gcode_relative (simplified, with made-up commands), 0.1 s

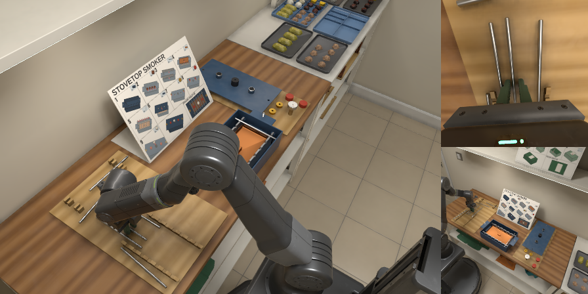R 565 133 21, 0 0 -100, 1 -100 0, 17. Base. Camera 95 477 1036, 31 -58 -75, -84 -54 7

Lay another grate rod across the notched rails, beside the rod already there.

G91 G1 X0.0 Y0.0 Z0.0 A0.0 B0.0 C0.0 S0.0
